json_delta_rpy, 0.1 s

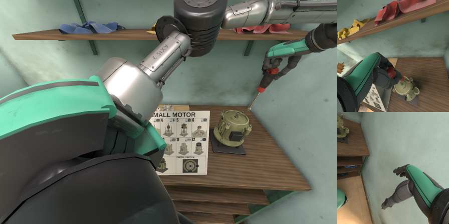R 260 -376 481, 0 0 -100, 99 14 0, 96, tips 15 -12 123, 21 106 124, 4 106 125, -13 107 122, -28 104 102. L 596 227 414, 23 10 -97, -3 -99 -11, 14, tips 14 -26 124, 15 -66 125, 7 -45 63, -10 -43 56, -22 -42 51. Base. Head 57 39. Camera 50 72 586, 42 65 -63, 84 -55 -1

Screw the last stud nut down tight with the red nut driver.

{"left": {"position": {"x": 4.0, "y": 2.5, "z": -2.8}, "rotation": {"roll": 0.4, "pitch": 0.3, "yaw": 0.8}, "grip": 0.00}}
